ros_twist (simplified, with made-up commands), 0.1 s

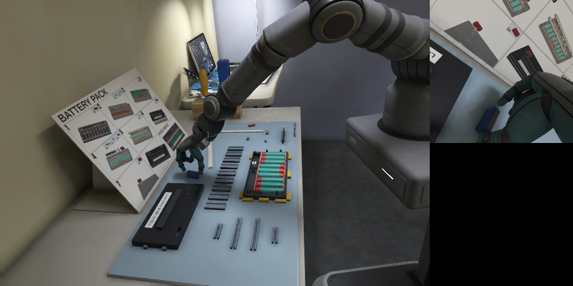R 590 -115 34, 0 0 -100, 85 -53 0, 28, tips 12 11 105, 13 67 105, 5 37 62. Base. Camera 516 637 481, 0 -89 -45, -99 6 -12

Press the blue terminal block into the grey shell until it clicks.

twist: {linear: {x: 0.002, y: 0.000, z: -0.008}, angular: {x: 0.00, y: 0.00, z: 0.00}}
gripper: {position: 0.020}
thumb: {thumb_x: 0.000, thumb_y: 0.020, thumb_z: 0.000}
index: {index_x: 0.000, index_y: -0.015, index_z: 0.000}
middle: {middle_x: 0.000, middle_y: 0.000, middle_z: 0.000}
cmd_vel: {linear: {x: 0.000, y: 0.000}, angular: {z: 0.00}}
